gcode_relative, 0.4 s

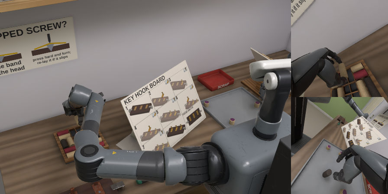R 400 -410 877, 0 0 -100, 14 99 0, 19, tips 16 22 123, 26 71 125, 6 44 74, -13 40 67. L 681 408 855, 0 -1 -100, -98 -19 0, 27, tips 16 -16 124, 26 -76 125, 6 -44 64, -13 -42 57. Base. Camera -441 627 1793, 72 -35 -60, -43 -90 1

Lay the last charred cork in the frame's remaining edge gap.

T1 G91 G1 X-2.1 Y-3.8 Z-19.8 A-0.2 B0.1 C0.1 S19.5
T2 G91 G1 X0.9 Y1.3 Z-15.4 A0.0 B0.0 C0.0 S13.0
T2 M100 (thumb) 1.2 0.2 0.1
T2 M100 (middle) 0.0 -1.0 0.1
T2 M100 (ring) -0.2 -1.8 -0.4
